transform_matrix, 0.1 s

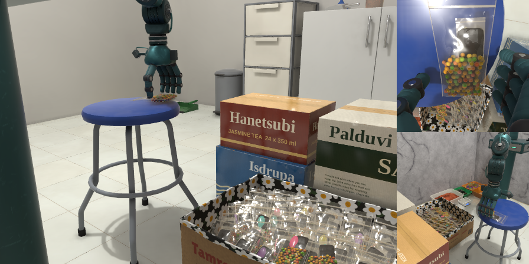R 649 298 496, 0 0 -100, 98 18 0, 93, tips 0 -57 144, 35 54 147, 12 54 147, -12 54 147, -35 54 147. Camera -121 -541 671, 72 63 -27, 66 -75 -2
matrix: -0.178 0.984 -0.001 0.649 0.984 0.178 -0.004 0.298 -0.003 -0.001 -1.000 0.496; gripper: 0.093; thumb: 0.000 -0.057 0.144; index: 0.035 0.054 0.147; middle: 0.012 0.054 0.147; ring: -0.012 0.054 0.147; little: -0.035 0.054 0.147

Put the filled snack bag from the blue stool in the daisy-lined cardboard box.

matrix: -0.178 0.984 0.002 0.649 0.984 0.178 -0.002 0.298 -0.003 0.001 -1.000 0.481; gripper: 0.087; thumb: 0.000 -0.055 0.144; index: 0.035 0.050 0.147; middle: 0.012 0.050 0.147; ring: -0.012 0.050 0.147; little: -0.035 0.050 0.147
